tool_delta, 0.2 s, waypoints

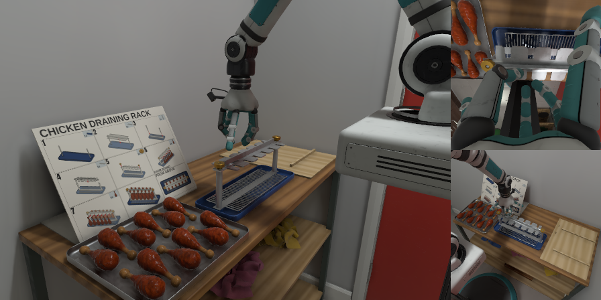R 44 254 895, 1 100 0, 100 -1 6, 23, tips 0 -20 147, 109 -35 132, 11 16 146, -11 16 146, -111 -36 130. Base. Camera 1234, 1 30 95, 100 -2 0

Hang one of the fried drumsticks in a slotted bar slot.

R411435519500500500502t500500500i503499497m501501501r499501500l499500499 B500499500
